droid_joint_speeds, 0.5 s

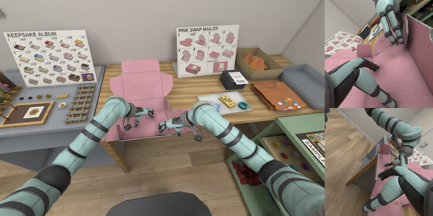R joints 27 34 -27 112 83 -85 -1, 423 -97 812, 3 7 -100, 34 94 7, 76, tips 13 -5 105, 17 84 106, 4 83 106. L joints 42 17 -30 86 69 -80 1, 518 16 792, 2 -3 -100, -47 88 -4, 81, tips 12 12 103, 17 -87 105, 3 -89 104. Torso joints 231. Base. Head -8 43. Camera 144 -12 1350, 62 -10 -78, -14 -99 2

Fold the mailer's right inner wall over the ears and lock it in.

[-0.14, 0.25, 0.37, -0.14, 0.49, 0.07, -0.48, 0.06, 0.000, 0.000, 0.000, 0.000, -0.003, 0.000, 0.000, 0.000, 0.000, 0.00, 0.00, 0.00, 0.00, 0.00, 0.00, 0.00, 0.00, 0.000, 0.000, 0.000, 0.000, 0.000, 0.000, 0.000, 0.000, 0.000, 0.001, 0.000, 0.000, 0.000, 0.00, 0.00]
